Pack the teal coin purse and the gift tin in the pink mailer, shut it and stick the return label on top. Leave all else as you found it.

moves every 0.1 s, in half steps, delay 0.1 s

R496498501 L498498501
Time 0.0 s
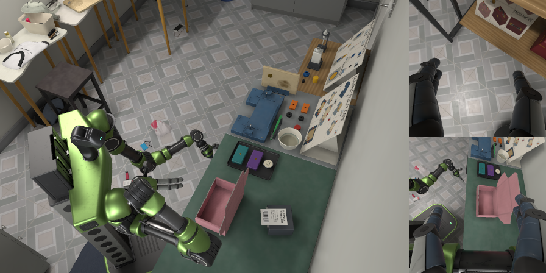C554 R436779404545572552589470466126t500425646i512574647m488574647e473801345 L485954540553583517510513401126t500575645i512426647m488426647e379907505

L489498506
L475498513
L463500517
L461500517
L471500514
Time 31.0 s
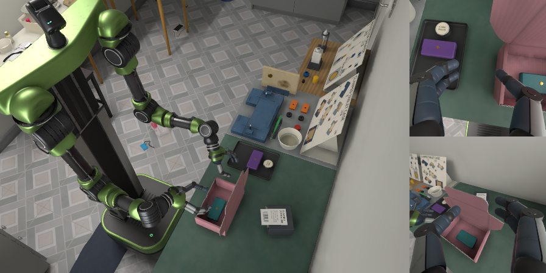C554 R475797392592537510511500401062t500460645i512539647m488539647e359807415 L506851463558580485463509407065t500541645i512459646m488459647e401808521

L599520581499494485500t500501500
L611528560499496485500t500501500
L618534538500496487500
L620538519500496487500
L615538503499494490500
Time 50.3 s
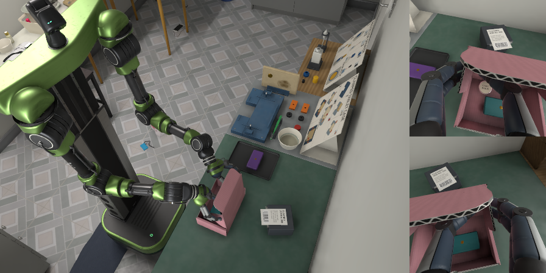C554 R488836393566563459448499414015t500493645i512524647m488526647e357807421 L507836433573563474466501406018t500508645i512474647m488471647e403807516

Rt500523485i500477491m500476492 Lt500482489i500518494m500519495
Rt500515489m500482493 L496498506498508501500t500477485i500524491m500524492
Rt500514492i500482493m500483494 Lt500485490i500520493m500518494
Rt500513492i500481493 L497498499t500488493i500520493m500516494
Lt500489494
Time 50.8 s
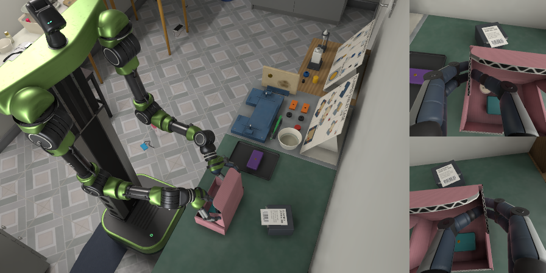C554 R486836392570562465455500411000t500503639i512517645m488518645e357807421 L506837434571563468459500409000t500495638i512480645m488481644e403807517

hold
R499498509 L495498497499500498500t500489493
R502500518499498496500 L491500497499500496500
R498502526497496492500 L485502499496502493500
R490508527493496485500 L478506503494504487500
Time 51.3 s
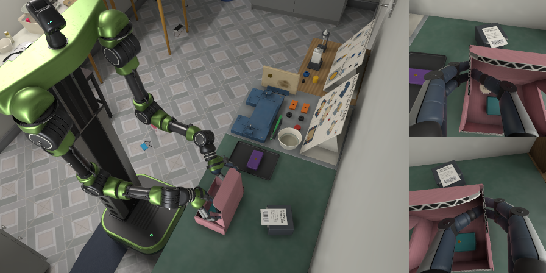C554 R486836393571561464455500411000t500503640i512518646m488517645e356808421 L506837434572561468459500409000t500495639i512479646m488481644e402808518

R479512526491494480500i500479491 L470512506489506480500
R471518527487494475500 L463518510487506473500i500522492
R465524527484492472500 L460524512485508469500m500516495
R463532527483492468500 L458530512484508465500
R464536525480492467500 L458536514484508465500
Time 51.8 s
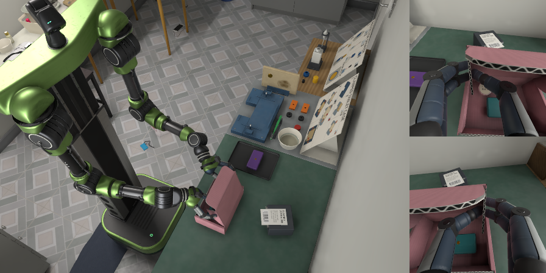C554 R481839397582543462458499409000t500503640i512520646m488517645e345808424 L500840437581543460456500410000t500495639i512478646m488481645e392808525

R464542525480492465500i500476490 L461542515485508463500
R467544520480492467500t500512492 L465544516486508465500
R469546515481492468500 L470546517488506464500
R474546511482492470500 L477546514489506468500
R477544508483494474500i500477492 L484544514490506472500
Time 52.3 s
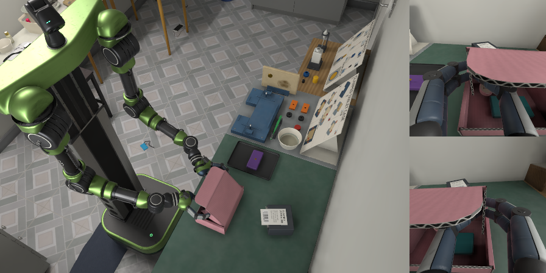C554 R474846400591516461461496408000t500503640i512519645m488517645e338808426 L494847441587517454453503412000t500495639i512479645m488482645e387808528

R484538503486496477500 L489536512490506476500
R488530502488496483500 L492528509492504482500i500521493
R492520501492498490500t500513492i500480493m500483493 L493520504496502487500t500488492
R496512501496498495500
R498508501
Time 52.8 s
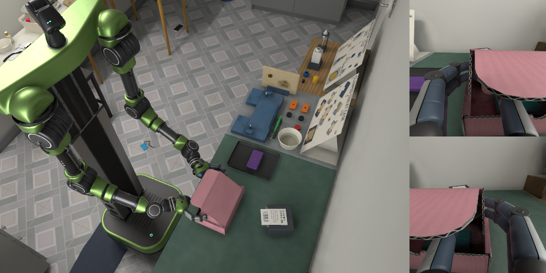C554 R471851400593502462462494408000t500502640i512517645m488516645e340808426 L492852443588502452452505413000t500496639i512481645m488482645e389808527

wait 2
Li500518494
Rt500511493i500486495m500488495
Rt500504498i500495499m500496499
Rt500499500i500501500m500501500
Rt500498500i500502500m500502500
Rt500497500i500502500m500503500
Lt500486491i500519493m500517493
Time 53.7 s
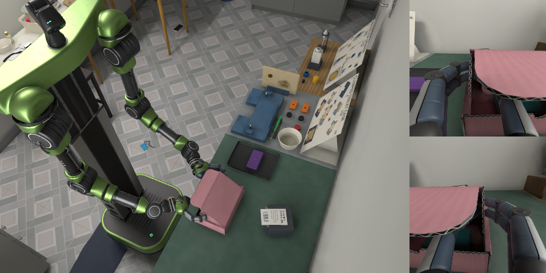C554 R471852400593502463463494407003t500499641i512519645m488519646e340808425 L492852443588502452452506413000t500496639i512481645m488482645e389808527

Ri500501500
Rm500499500
R496498501m500496500
R477502506m500494500
R451504512i500499500
R420502514i500497500m500495499
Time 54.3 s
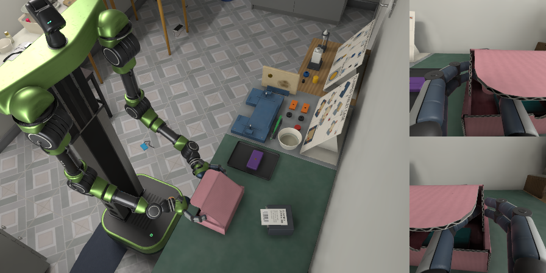C554 R468852401593502463463494407003t500498641i512520645m488516646e338808426 L492852443588502452452506413000t500496639i512481645m488482645e389808527

R401490508i500495500m500496499
R410460478501500504500i500494499m500499499
R438430447504500507500t500496502i500499501m500499501
R478414440508500518500t500501500i500498502m500498502 Li500515495m500512495
R512416449515500531500t500508497 Lt500481488i500516493m500511495
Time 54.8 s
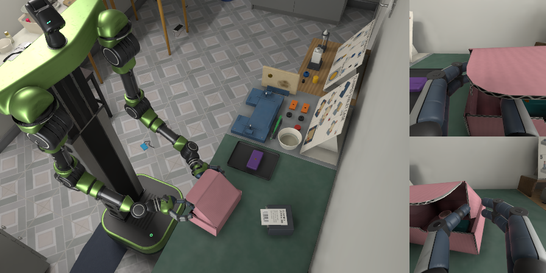C554 R455844397593507465465494407028t500469650i512516646m488513646e325805434 L491852442587502451451506413000t500501642i512485645m488488643e389808527

R542430469518500540500t500515495i500496500m500496500
R563446485519500544500t500517496i500494500m500494500
R574456500519502544500t500515496i500494500m500494500
R582464511519502544500i500495500m500495500 Li500518492
R593474519521500544500t500509497i500494500 Li500519492
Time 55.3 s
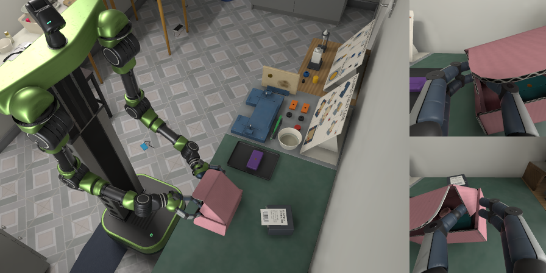C554 R467834395586539468468496406016t500475647i512509647m488506647e333807429 L492852442587502451451505413000t500501642i512482645m488489643e389808527

R604490528521500544500t500508498i500498499m500497499
R613512540519500538500t500514495i500491496m500491496
R614536550515500533500t500522490i500485492m500483491 Lt500482489i500522492m500510496
R614558557511500526500t500525486i500481489m500478487 Li500524491
R612568562509498520500t500520490i500477488m500484491
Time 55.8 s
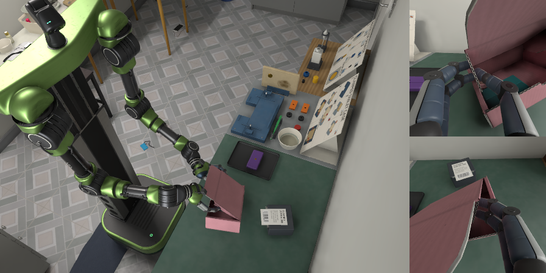C554 R489838402574563474468498405000t500491641i512510647m488501645e359807421 L493852443588502453453505412001t500500642i512477646m488486644e389808527

R606576565508498518500t500517491i500476488m500483490 Lt500481487i500524491
R601574567508498516500
R584560556506498513500t500509496i500467484m500490495
R565544542503500509500t500507497i500483492m500493497
R541528528501502508500
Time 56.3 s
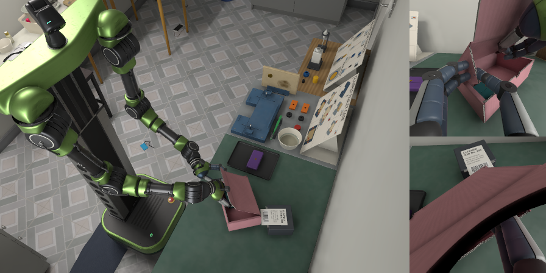C554 R507850412569570481471502404000t500500638i512499643m488491640e379802419 L493851443589502454454505411004t500499642i512476646m488479646e389808527

R525520519t500509496i500484492m500493496
Rt500510495
Lt500493496i500513496m500512496
Lt500492495i500513495m500512495
Lt500515509i500498504m500498503
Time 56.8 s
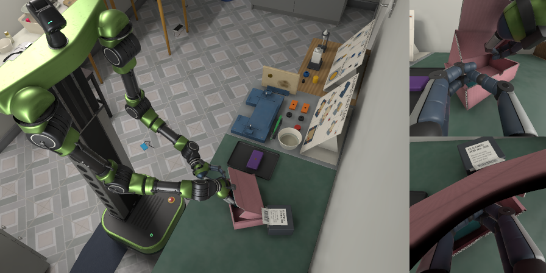C554 R511853415567571479470501405000t500500638i512499644m488491641e383801420 L492852443587502452451506413000t500490637i512490643m488489643e389808527

Li500498503m500498503
Li500500502m500500502
R500500500500500500500 Li500504501m500503501
Rt500505498i500489494m500498499 Lm500504500
R499504498501500502500t500499501i500494497m500502501 Li500505500m500504500
